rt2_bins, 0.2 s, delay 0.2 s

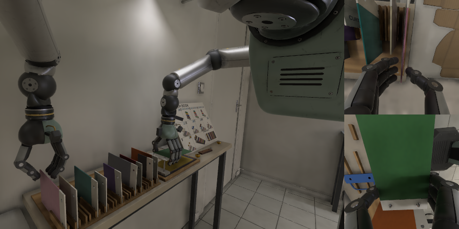R 489 -29 882, 2 6 -100, -100 -1 -2, 83, tips 0 -53 145, 23 47 146, 0 48 146, -23 48 146. L 568 373 930, 0 0 -100, -1 100 0, 16, tips 0 18 144, 23 -16 147, 0 -16 147, -23 -16 146. Base. Camera 28 496 1166, 63 -77 -14, -77 -64 5

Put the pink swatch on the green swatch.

0 128 128 124 138 128 128 118 128 118 129 128 133 128 128 134 128 128 134 128 128 128 128 128 128 128 251 128 126 128 128 131 128 128 131 128 128 130 128 128 128 128
